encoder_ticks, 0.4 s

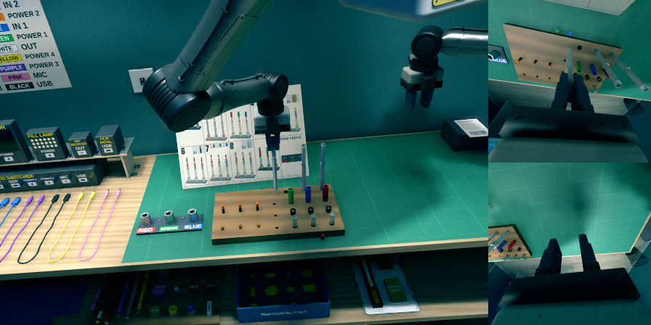R joints -25 32 -19 125 18 -89 55, 210 -261 249, 0 0 -100, -39 -92 0, 32. L joints 27 36 -76 103 35 -76 39, 330 152 205, 0 0 -100, -46 -89 0, 10. Torso joints 703. Base. Camera -465 608 770, 75 -34 -56, -47 -88 -9
1759,2408,1837,3472,2255,1032,2668,32,2353,2460,1183,3217,2449,1179,2497,10,703,0,0,2048

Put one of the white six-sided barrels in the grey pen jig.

1759,2407,1836,3472,2255,1031,2669,32,2378,2587,1207,3206,2542,1261,2387,8,703,0,0,2048
